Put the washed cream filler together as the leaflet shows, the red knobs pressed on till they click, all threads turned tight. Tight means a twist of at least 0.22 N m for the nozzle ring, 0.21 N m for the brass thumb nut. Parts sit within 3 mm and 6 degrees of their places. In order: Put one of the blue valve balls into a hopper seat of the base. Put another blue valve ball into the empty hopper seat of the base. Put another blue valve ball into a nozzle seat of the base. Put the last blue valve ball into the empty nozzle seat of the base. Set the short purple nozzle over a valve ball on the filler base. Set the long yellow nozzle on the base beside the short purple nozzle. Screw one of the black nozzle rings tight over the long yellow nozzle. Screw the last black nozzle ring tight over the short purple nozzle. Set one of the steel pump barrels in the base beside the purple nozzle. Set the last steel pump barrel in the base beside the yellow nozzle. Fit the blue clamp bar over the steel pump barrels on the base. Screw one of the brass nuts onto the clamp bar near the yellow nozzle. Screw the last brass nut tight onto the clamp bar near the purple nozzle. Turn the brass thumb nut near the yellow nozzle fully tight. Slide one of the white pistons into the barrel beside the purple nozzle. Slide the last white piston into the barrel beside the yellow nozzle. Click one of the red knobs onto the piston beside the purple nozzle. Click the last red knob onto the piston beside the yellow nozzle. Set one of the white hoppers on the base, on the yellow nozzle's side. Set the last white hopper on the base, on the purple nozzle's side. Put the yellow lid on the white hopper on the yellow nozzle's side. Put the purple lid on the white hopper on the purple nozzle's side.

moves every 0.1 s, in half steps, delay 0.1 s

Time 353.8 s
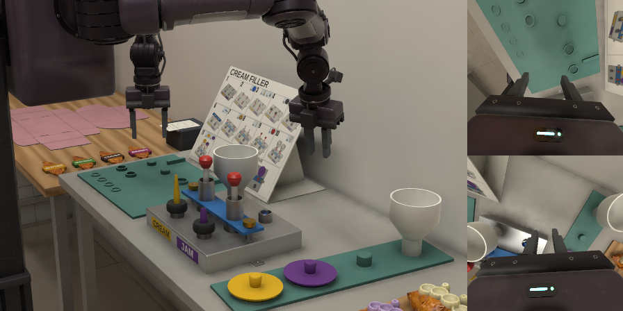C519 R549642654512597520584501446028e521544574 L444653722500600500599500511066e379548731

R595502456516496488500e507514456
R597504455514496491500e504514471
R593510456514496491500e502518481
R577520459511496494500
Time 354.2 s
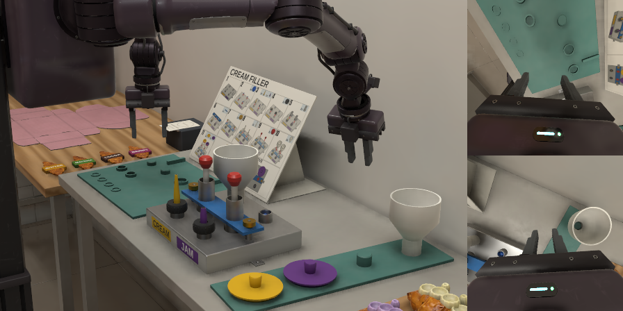C519 R571644644518593532586500450028e522546563 L443653722500600500599500511066e379548731

R561528467507498496500
R537532480
R516528490
R501516496500500498500
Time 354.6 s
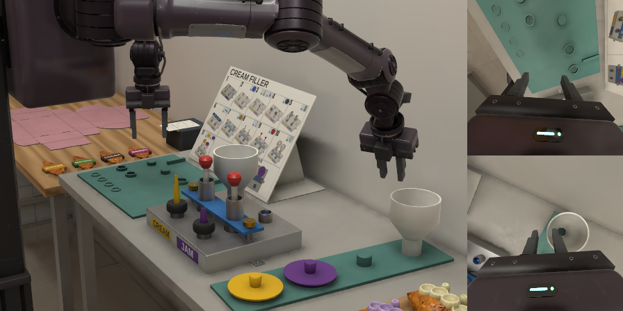C519 R585649637520590538587501451028e522552562 L444653722500600500599500511066e379548731

hold
hold
hold
R500514498
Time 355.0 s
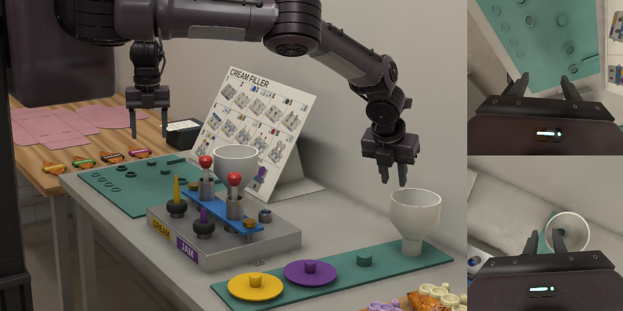C519 R586652637521590538587500452028e522553563 L443653722500600500599500511066e379548731

R500530500
R496538501
R498536500
R498532498
